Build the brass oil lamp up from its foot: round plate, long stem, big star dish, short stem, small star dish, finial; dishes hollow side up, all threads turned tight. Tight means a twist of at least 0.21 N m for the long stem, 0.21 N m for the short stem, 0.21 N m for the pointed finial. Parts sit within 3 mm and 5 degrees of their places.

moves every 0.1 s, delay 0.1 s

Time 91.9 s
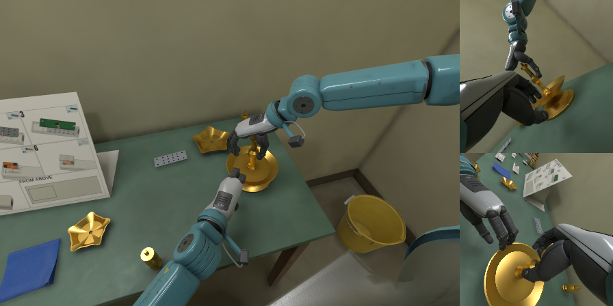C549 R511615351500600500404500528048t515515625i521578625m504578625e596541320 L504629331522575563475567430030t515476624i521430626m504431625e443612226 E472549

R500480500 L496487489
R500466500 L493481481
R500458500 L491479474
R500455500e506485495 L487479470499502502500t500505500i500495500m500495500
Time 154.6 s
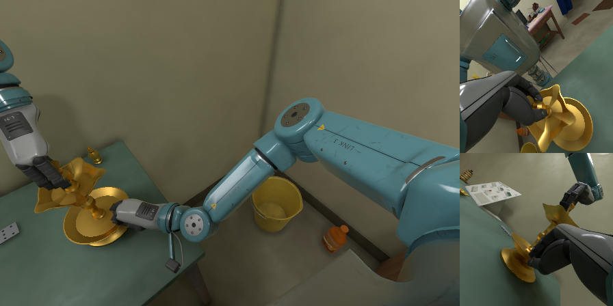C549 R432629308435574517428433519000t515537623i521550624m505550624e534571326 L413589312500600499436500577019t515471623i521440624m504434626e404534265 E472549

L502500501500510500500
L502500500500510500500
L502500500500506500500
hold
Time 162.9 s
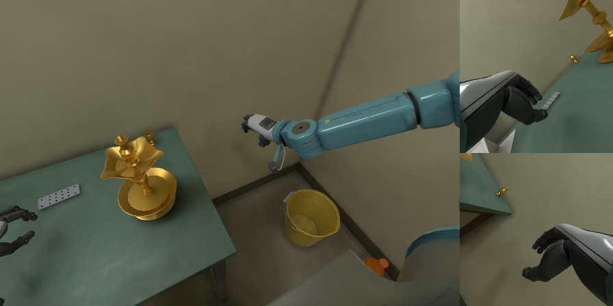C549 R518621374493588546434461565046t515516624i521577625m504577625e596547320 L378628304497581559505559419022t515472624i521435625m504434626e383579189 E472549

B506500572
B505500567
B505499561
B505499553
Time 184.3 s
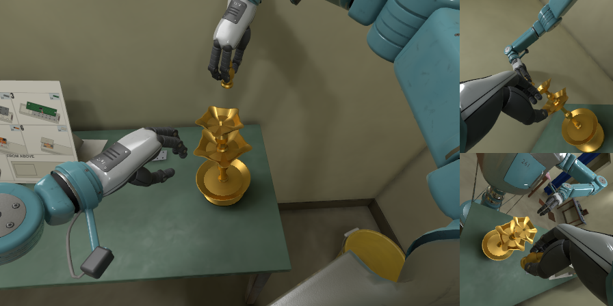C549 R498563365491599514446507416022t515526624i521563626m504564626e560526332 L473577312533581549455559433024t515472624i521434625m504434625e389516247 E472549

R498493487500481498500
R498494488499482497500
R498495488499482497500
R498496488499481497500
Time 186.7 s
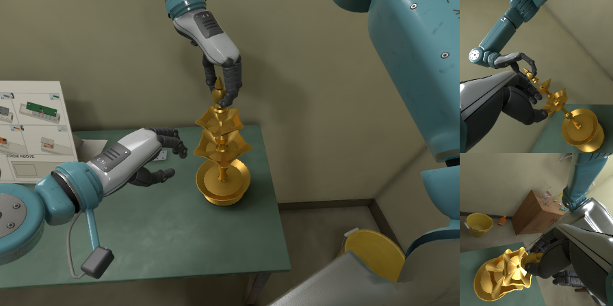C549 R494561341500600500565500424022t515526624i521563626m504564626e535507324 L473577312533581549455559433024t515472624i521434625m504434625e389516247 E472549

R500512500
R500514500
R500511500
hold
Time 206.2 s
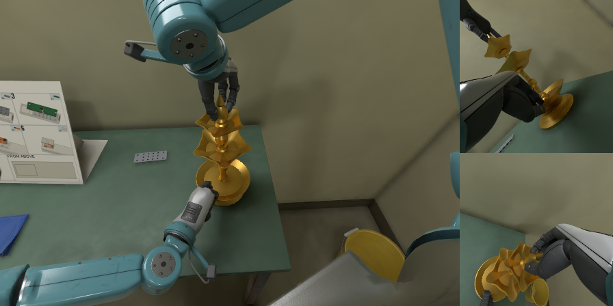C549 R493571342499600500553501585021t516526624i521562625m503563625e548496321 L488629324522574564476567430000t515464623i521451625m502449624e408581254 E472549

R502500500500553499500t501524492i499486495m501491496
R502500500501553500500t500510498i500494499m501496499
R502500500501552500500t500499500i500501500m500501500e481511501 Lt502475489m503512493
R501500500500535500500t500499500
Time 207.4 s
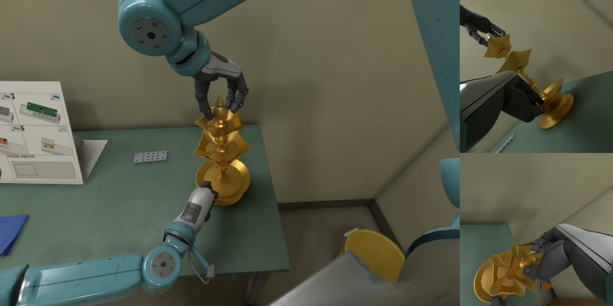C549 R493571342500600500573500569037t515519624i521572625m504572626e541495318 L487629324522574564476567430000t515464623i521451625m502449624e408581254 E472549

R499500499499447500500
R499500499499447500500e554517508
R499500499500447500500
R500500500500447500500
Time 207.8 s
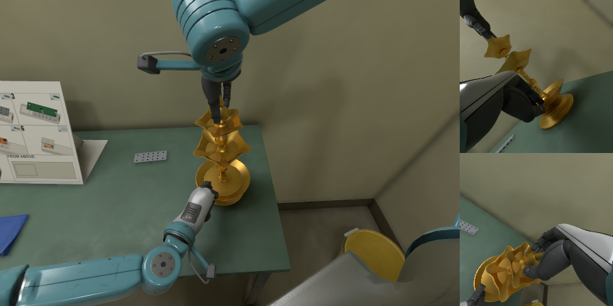C549 R493571342500600499502501600037t515520624i521572625m504572626e561497321 L487629324522574564476567430000t515464623i521451625m502449624e408581254 E472549

R500500499500447500500
R500501499500450500500e540524497
R501501500500454500500
R500500500499457500500
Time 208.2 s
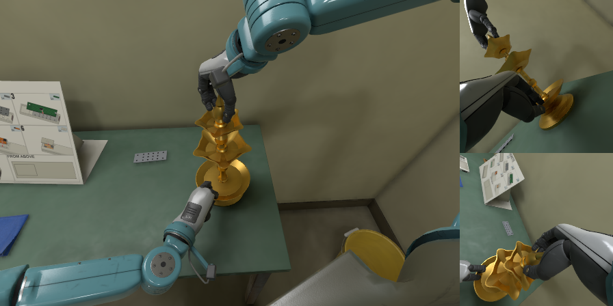C549 R493571341500600500432500573037t515520624i521572625m504572626e581508321 L487629324522574564476567430000t515464623i521451625m502449624e407581254 E472549

R500500500499458500500e512532507
R500500500500457500500e503538512
R502501500500454500500e494537514
R501501500500451500500
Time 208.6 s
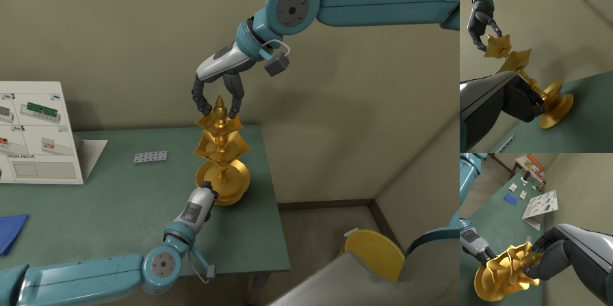C549 R493571341500600499402500519037t515520624i521572625m504572626e587521323 L487629324522574564476567430000t515464623i521451625m502449624e408581254 E472549

R501501500500448500500
R500500499501446500500
R500500499500446500500
R500500500500446500500e452501513
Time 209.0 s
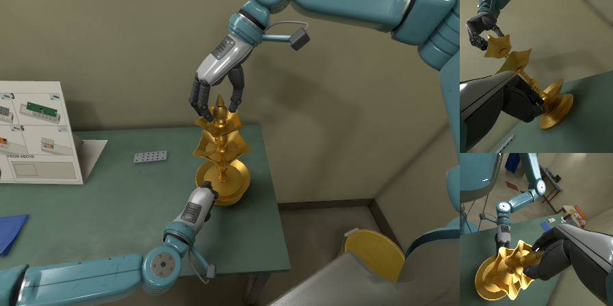C549 R494571341500600500415500448037t515520624i521572625m504572626e577529329 L487629324522574564476567430000t515464623i521451625m502449624e407581254 E472549

R501500500500446500500
R501500501501446499500e450495505
R501501501501446499500
R500500501501446499500t500501500m500498499e454489498
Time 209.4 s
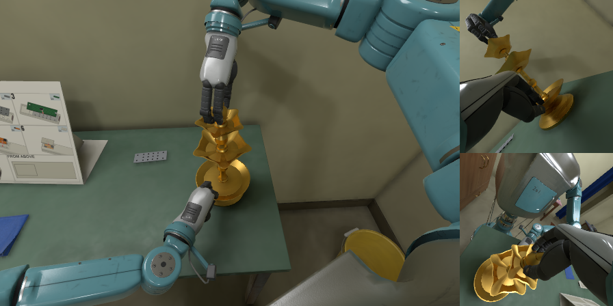C549 R494571341499600499477499403037t515520624i521572625m504572626e557530333 L487629324522574564476567430000t515464623i521451625m502449624e408581254 E472549

R500500501501446499500t500505500i500496500m500494499e458475493
R500499502502446499500t500505500m500495500e464461487 Le500500500
R501499502502447499500t500505500i500496500m500496500e469460484
R501499502501447500500t500504500i500496500m500496500e478469486
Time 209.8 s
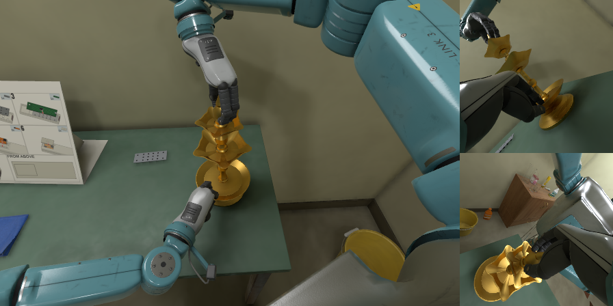C549 R494571341500600499554500416030t516524624i521570625m504568625e540520331 L487629324522574564476567430000t515464623i521451625m502449624e408581254 E472549

R500500502500462500500t499499500i500496500m500495500
R500500500500483500500i500496500m500495500
R500500500i500496500m500501500
Ri500496501
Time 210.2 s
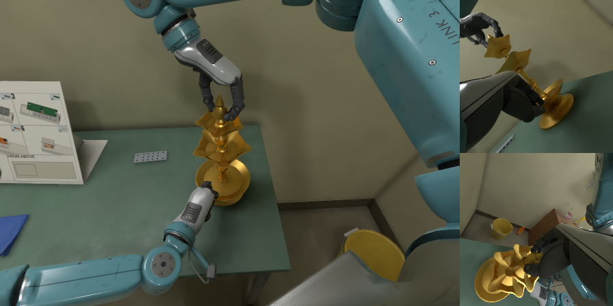C549 R494571342500600500589500455026t516523625i521565625m504564626e534513327 L487629324522574564476567430000t515464623i521451625m502449624e408581254 E472549

Ri500496500
Rt500509498i500496498m500496499
R500501500500507500500t501516496i499492496m500493498
R500501500500526500500i499492497e502503502
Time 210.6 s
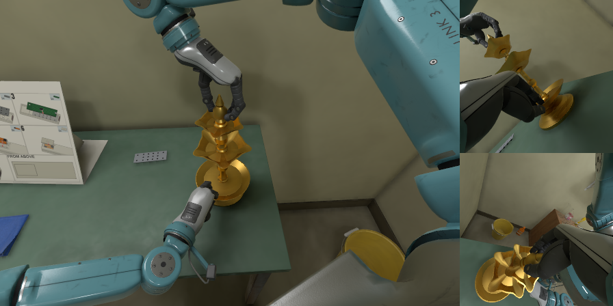C549 R494571342500600500589500455025t515524624i521563626m504565625e534513327 L487629324522574564476567430000t515464623i521451625m502449624e407581254 E472549

R500500499500544500500t502517496i499490497m500494498
R500500499500552500500t502520494i499488496m500493497e516503505
R499500499500553500500t502520494
R499500499500553500500t502521494m501492497e534506507
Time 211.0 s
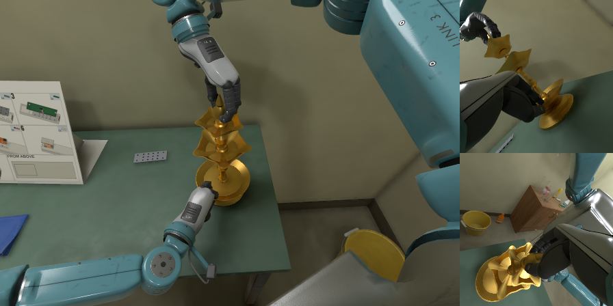C549 R494571341500600500553500415022t515526624i521562625m504564625e538514328 L487629324522574564476567430000t515464623i521451625m502449624e407581254 E472549

R499501499500554500500t503523493i499485495m501491497e546512507
R499501499500554501500t503526491i499483493m501490496e552514505
R498500500501553501500t503528490i499482493m500489496
R498500501501553500500
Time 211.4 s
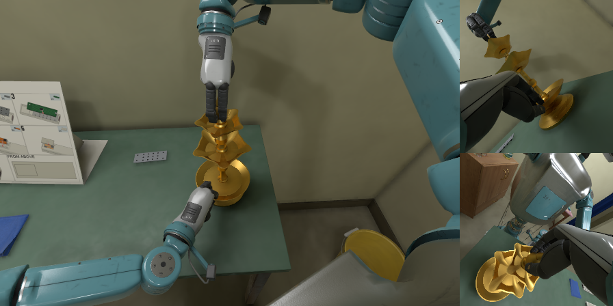C549 R494571341500600500477500403022t515527624i521562625m504564625e556518331 L487629324522574564476567430000t515464623i521451625m502449624e407581254 E472549

R498501501500554500500e550503490
R498501502501554501500m501489496
R499500502501553501500
R499500502501550501500e528483482
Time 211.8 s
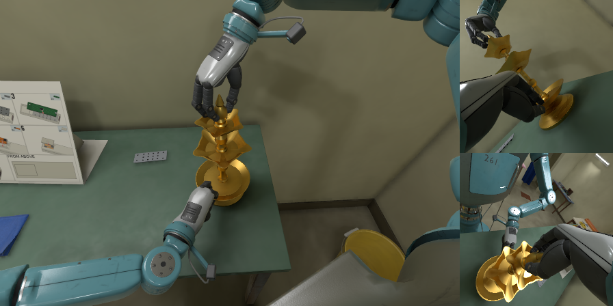C549 R493571341501600500415500448021t515527624i521562625m503564625e576518327 L487629324522574564476567430000t515464623i521451625m502449624e407581254 E472549

R499500503501547500500
R499500503501542500500
R500500502501538500500
R501500502501536500500e495474488
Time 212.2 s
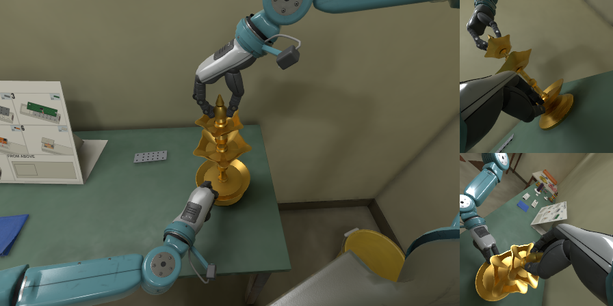C549 R493571341500600499401500515021t516527624i521562625m504564625e584510320 L487629324522574564476567430000t515464623i521451625m502449624e408581254 E472549

R501500502501536500500e493486495
R501500503501537499500e491498503
R501500503501540499500e486505510
R501500503502546499500e475501512
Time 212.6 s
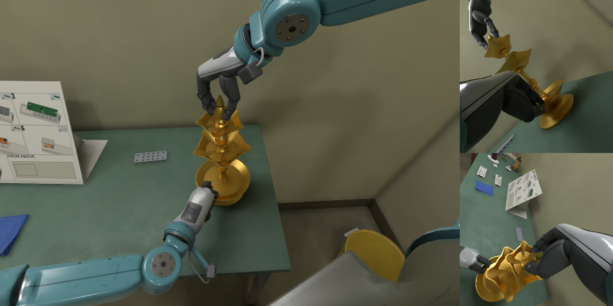C549 R493571341500600498423501563021t516527624i521562625m504564625e582503318 L488629324522574564476567430000t515464623i521451625m502449624e408581254 E472549

R501500503502551499500
R501500503501553499500
R502500503501554499500e447481500
R502500502501554499500
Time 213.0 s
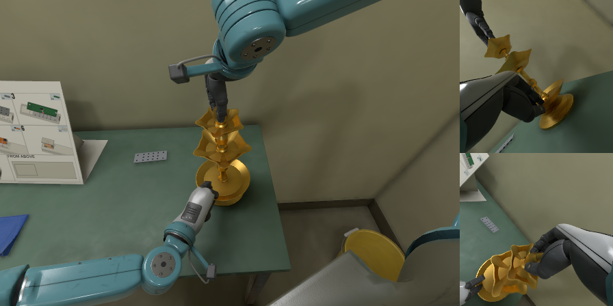C549 R493571342499600499483501599021t516527624i521562625m504563625e568501322 L488629324522574564476567430000t515464623i521451625m502449624e408581254 E472549

R502500502501553499500
R503500501501553499500e455498497
R503500501501554499500e458499495
R502500500500554499500t501528490i499483494e463502495
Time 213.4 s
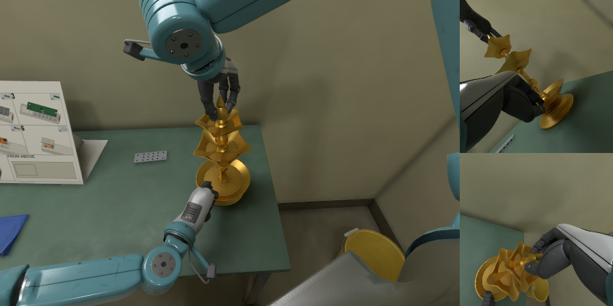C549 R493571342499600500558501581021t516526624i521562625m504563625e547497321 L488629324522574564476567430000t515464623i521451625m502449624e408581254 E472549

R502500500500553500500t500520494i500488496m501493497
R502500500501553500500t500506499i500496499m500498499
R502500499501548500500t501499500i500501500m500501500e482508500
R501500499500529500500t501499500i499502500
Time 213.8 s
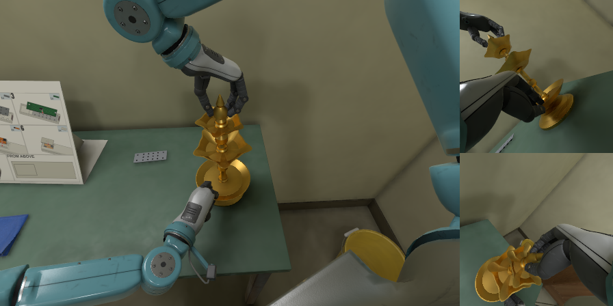C549 R494571342500600500599500515022t515526624i522562625m504564625e534500320 L488629324522574564476567430000t515464623i521451625m502449624e408581254 E472549

R500500500500505500500t501499500i499502500m500502500
R500500501500477500500t501499500i500502500m500502500
R499500501500456500500t500495500i500507500m500507500e512486495
R499500500500447500500i500508500m500507500 Lt501475489i498520490m503511494
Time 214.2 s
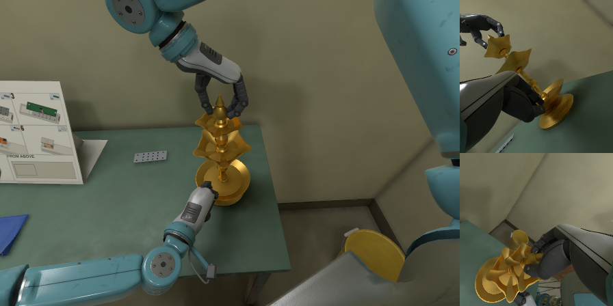C549 R494571342500600500600500504027t516523624i521565625m504566625e532500320 L487629324522574564476567430000t515464623i521451625m502449624e408581254 E472549

R499500500500446500500i500506500
R498500500500446500500t499500500e532489498 Li498521489m501509495
R498500500500446500500t500502500 Lm498503500
R499500499500446500500
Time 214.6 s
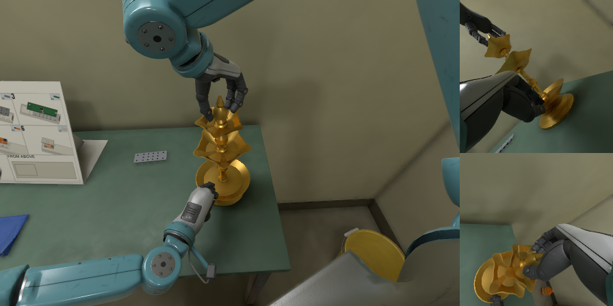C549 R493571342500600500568500574038t515519624i521572625m504573625e543494318 L487629324522574564476567430000t515463623i521451625m506450623e408581254 E472549

R499500499500447500500t500501500e551512508 Lm500507496
R499500499500447500500
R500500500500447500500
R500500499500446500500
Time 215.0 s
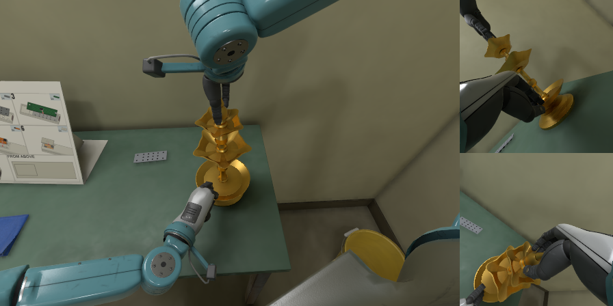C549 R493571342500600500495500600037t515521624i521572625m504573625e563498321 L487629324522574564476567430000t514464623i521451625m504450624e408581254 E472549

R500500499500447499500 Lm501509495
R500501500500451499500
R500501500499455500500t500501500m500499500
R500500500499457500500t500505500i500496500m500495500
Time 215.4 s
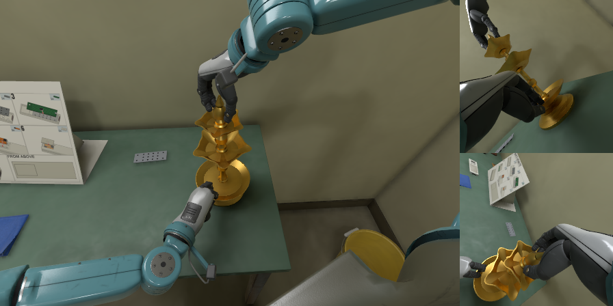C549 R493571341501600500427500568037t515521624i521572625m504573625e582509321 L487629324522574564476567430000t514463623i521451625m504450624e407581254 E472549

R500500500500457500500e507531508
R500500500500456500500t500505500i500496500m500495500e501540513 Lt502475489m501508496
R502501500500453500500t500499500i500496500m500495500
R501501500500453500500i500496500m500495500
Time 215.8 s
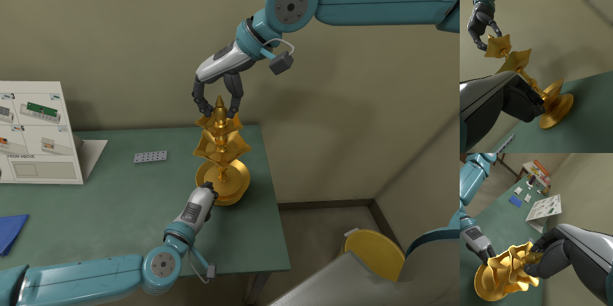C549 R493571341500600500401500512029t516524625i521569625m504568625e586522324 L487629324522574564476567430000t514463623i521451625m505450624e407581254 E472549

R500500499500469500500i500496500m500495500 Lt503475488m499505497
R500500499500488500500t500502500i500499500m500499500
Rt501513497i500494498m501497498
Rt502524494i500488496m501494497 Lt503475489m501508496
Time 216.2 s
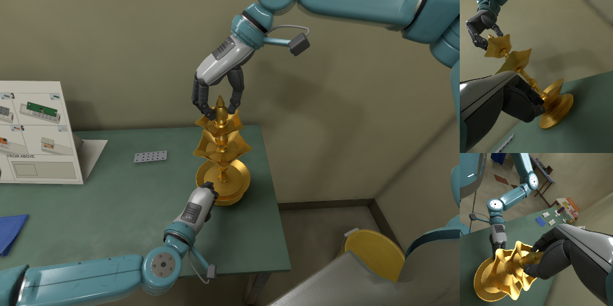C549 R493571341500600500405499468026t515523625i521565625m504563626e582527327 L488629324522574564476567430000t515463623i521451625m504449624e408581254 E472549

R500501500500503500500t501521494
R500500500500519500500t501520494i499487496m500492497
R499500500500537499500 Lm499506497
R499500501500546500500t502521494i499487496
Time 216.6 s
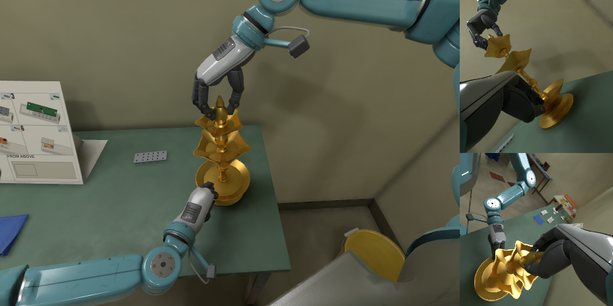C549 R493571341500600500402500478022t515527624i522564625m504564625e583526326 L487629324522574564476567430000t515463623i521451625m506450624e408581254 E472549

R499500501500547501500t503524492i499485495m501491497
R499500501500547501500t503527490i499483494m501490496 Lm501508496
R499500502500547500500t503528490i499482494
R499500502500547500500m500489496
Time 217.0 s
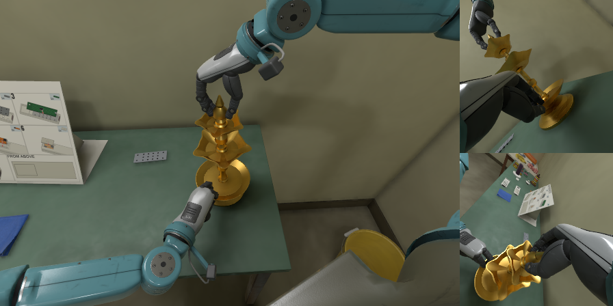C549 R493571341500600500410500544022t515527624i521564625m504564625e587521323 L487629324522574564476567430000t515464623i521451625m504450624e407581254 E472549

R500500502500550500500e470480507 Lm500506496
R500500502500553501500
R500500502501554501500e454478507
R501500502500554500500
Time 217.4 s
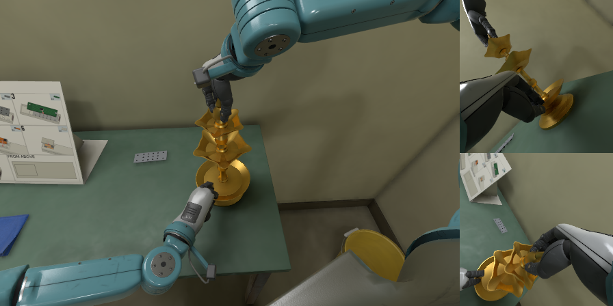C549 R493571341500600499462501592021t515527624i522563625m504563625e575514326 L487629324522574564476567430000t515464623i521451625m505450624e408581254 E472549

R501500502500553500500t504529490m501490496
R501500502500553500500e451490500
R502500501500554500500e453483493
R502500501500554499500e455479487
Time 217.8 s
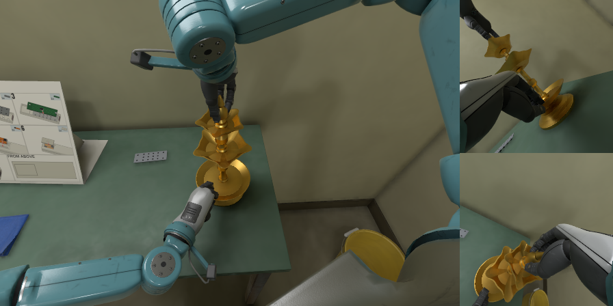C549 R493571342499600500538500593021t515526624i522563625m504563625e555508327 L487629324522574564476567430000t515463623i521451625m505450624e408581254 E472549

R502500501500554500500e459481485
R502500500500554500500t505520494i498490496m500493497e465490488
R502500500500554500500t502505499i499498499m500498499e471498492
R501500499500547500500t501500500i500501500m500501500
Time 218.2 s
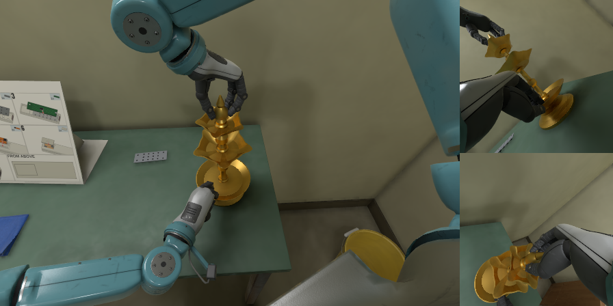C549 R494571342500600500592500539022t513526624i522562625m504563625e538501322 L487629324522574564476567430000t515463623i521451625m505450624e408581254 E472549

R501500499500528501500t502499500i501502500m500501500
R500500500499503501500t502499500i501502500m500502500 Lt504475489m500507497
R500500501499476500500t502499500i500503500m500503500
R499500501500456500500t502496500i500507501m500508500e515487496
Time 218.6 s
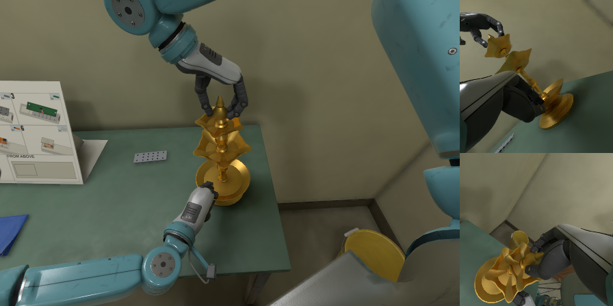C549 R494571341500600500600500499027t513523624i523564625m504565625e533502321 L487629324522574564476567430000t515463623i521451625m505450624e408581254 E472549

R499500501500448500500t502495500i499507501
R499500500499446500500t501497500i499505500
R499500500499446500500t501500500
R499500500500448500500t500502500
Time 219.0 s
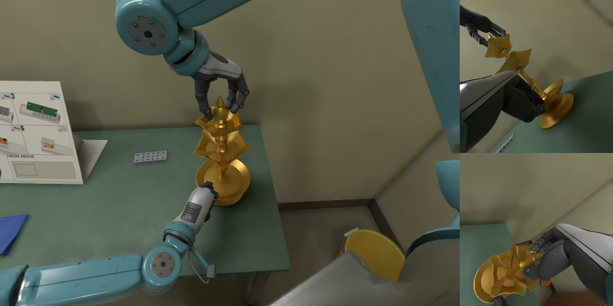C549 R494571342500600500576500565038t515519624i522572626m504572625e542498321 L487629324522574564476567430000t515463623i521451625m505450624e408581254 E472549

R499500500500450500500
R500500500500457500500
R500500500500473500500
R500500500500488500500
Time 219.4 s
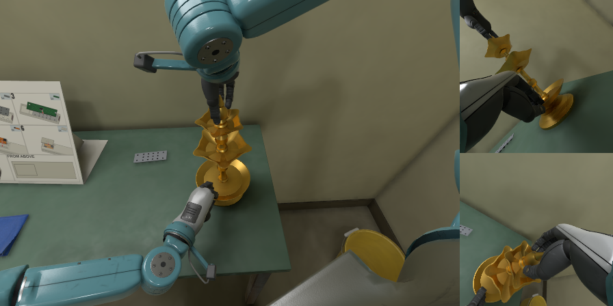C549 R493571342500600500514500599037t515520624i521572625m504572625e559499322 L487629324522574564476567430000t515463623i521451625m505450624e407581254 E472549

hold
hold
R499500500
Rt500503500i500498500m500497500
